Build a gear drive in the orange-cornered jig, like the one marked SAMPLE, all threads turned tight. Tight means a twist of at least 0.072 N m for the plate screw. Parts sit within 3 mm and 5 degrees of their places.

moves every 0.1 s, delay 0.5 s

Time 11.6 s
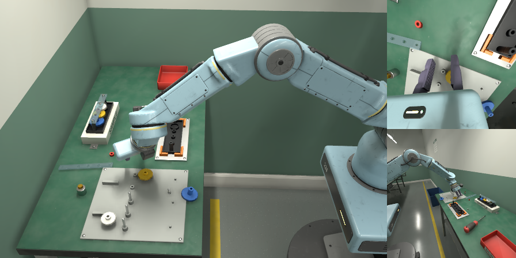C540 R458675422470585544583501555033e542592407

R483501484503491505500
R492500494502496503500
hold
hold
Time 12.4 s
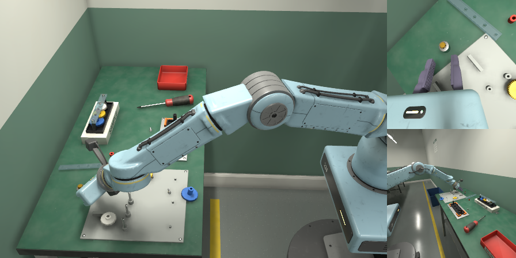C540 R434675398437567540553499585033e538607393

R494504503
R490507506
R488509507
R488511507
R489510505
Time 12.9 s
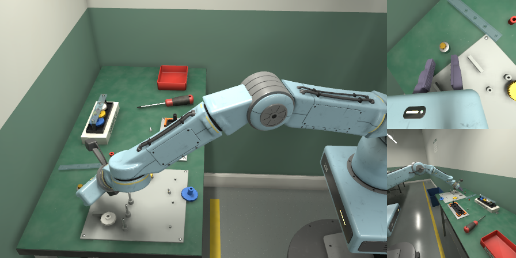C540 R433676399437567540553500585033e538607394

R492507503
R496505502
R498501500
hold
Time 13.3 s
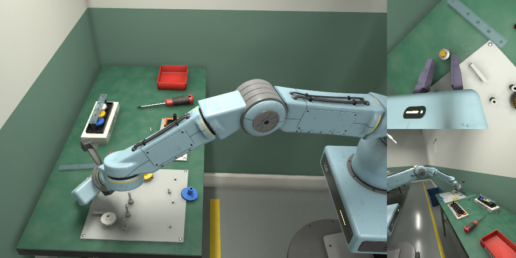C540 R429679402437567540553500585033e535615396

R500500500
R500500500500500500467
R500500500
hold
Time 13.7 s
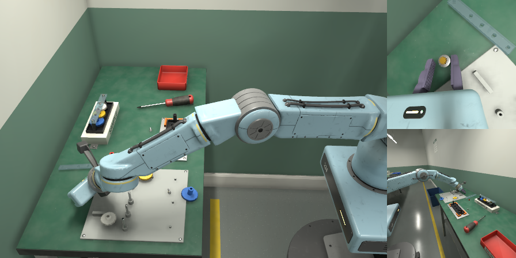C540 R426682403437567540553500585033e534619397

hold
hold
hold
hold
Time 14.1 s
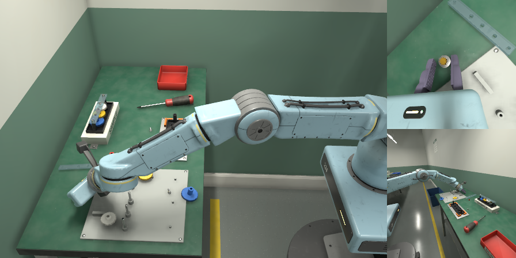C540 R426681403437567540553500585027e534620397

hold
R501496500
R502491502500501500500
R507486508499505500500
R515486516499509500500
R525489527500515500500
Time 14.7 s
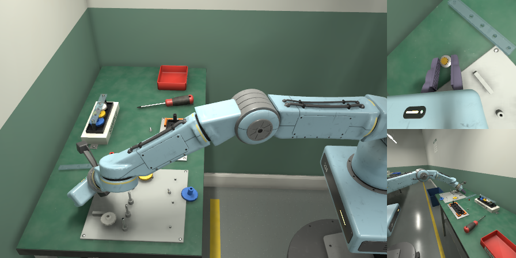C540 R426681403437567540553500585022e534620397

R532494535500520500500e507474503
R535498538500522499500
R538499541500524499500
R539500540501524499500
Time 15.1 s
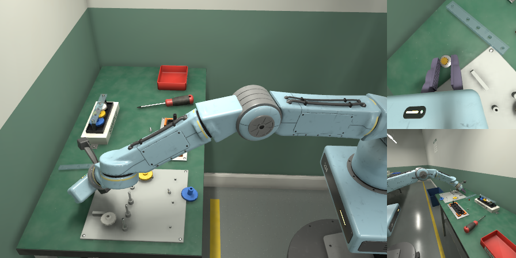C540 R428678404438567541556501583022e534616397

R539500540501524499500
R538500540500524500500
R539500540500524500500
R539500539500524499500
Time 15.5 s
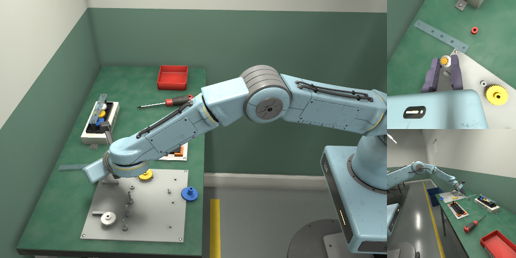C540 R441675418451568556576501565022e538605399

R540500539500525499500
R539500540500524500500
R538500537500523500500
R535501534500521499500
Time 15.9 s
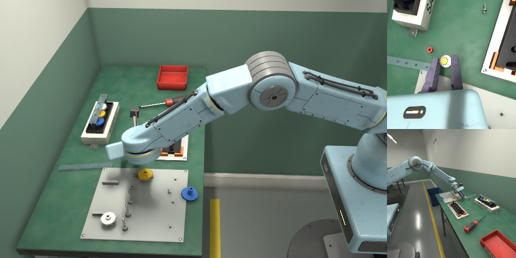C540 R460675438477567570595501530022e540597402

R529503528500518499500
R519504518500512500500
R510504510500507500500
R504502504
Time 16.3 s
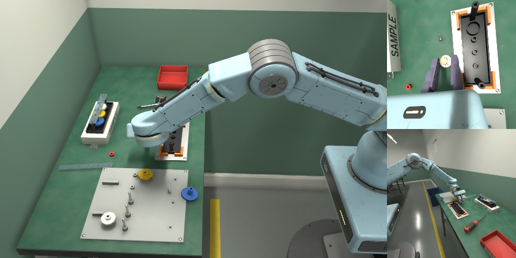C540 R475675452500568574600501499022e541594407

R501501501
hold
hold
hold
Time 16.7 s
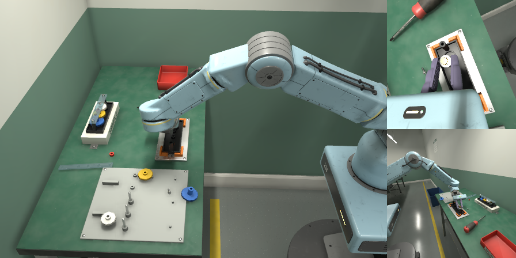C540 R487676464520568571596500473022e541594413

hold
R499502501
R499504501
R500506500
R500506499
R500504500
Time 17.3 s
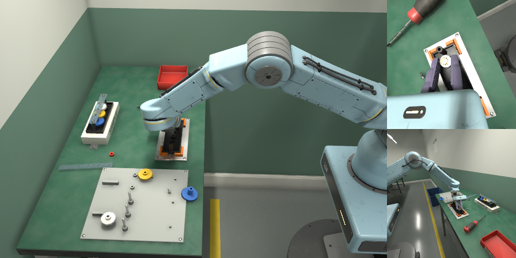C540 R489677465521568570596500471022e541594413

hold
hold
R500500500
hold
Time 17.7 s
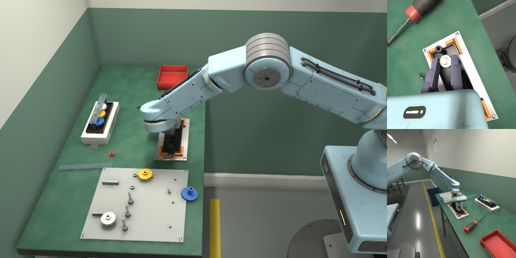C540 R488679466521568570596500471022e540595414

hold
hold
R500500500500500500510
R500500500500500500507
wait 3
R501500500
R502500500
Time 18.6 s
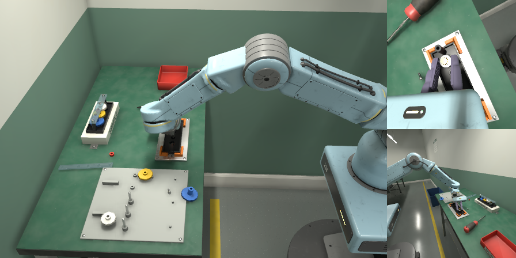C540 R488679466521568570596500471023e540595414

hold
hold
R499498497499499500500
R497495492498497501500
R493493481494493502500
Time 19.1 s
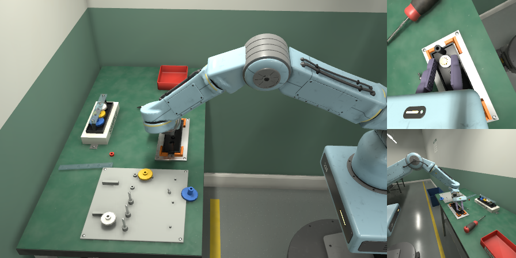C540 R489679466521568570596500471029e540595414

R488493470491488502486
R484494461488484502500
R482496454485481502500
R481496451484480501500
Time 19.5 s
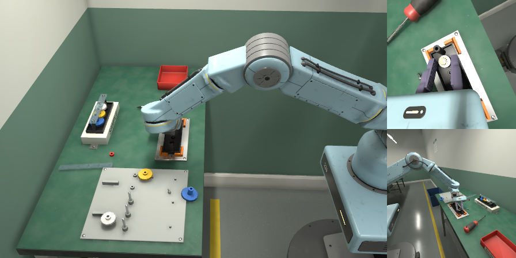C540 R489679465521568570596500471029e541595413

R481496451484481499500
R481496451484481498500
R482496450484480498500
R483497450485480497500
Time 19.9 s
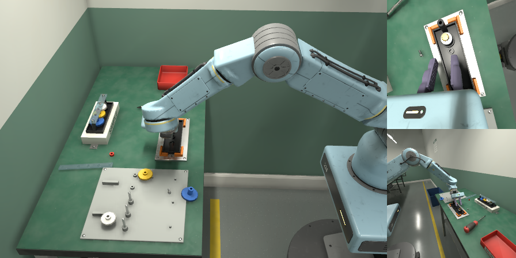C540 R484676453508577564599500487023e544588412

R483497450485480495500
R484496451485481493500
R484495451485481493500
R485497455487482493500
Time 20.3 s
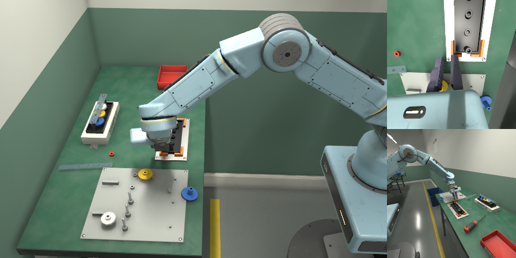C540 R475674431492590543598500517015e547583414

R487497459489483493500
R490498468492488494500
R494498481495493496500
R497500491497496498500
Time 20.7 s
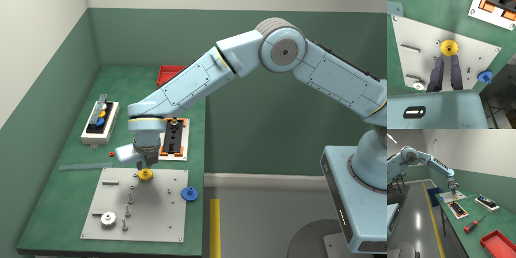C540 R468672409489598519589500546015e545587416

R499500498499499499500
hold
hold
R499505502
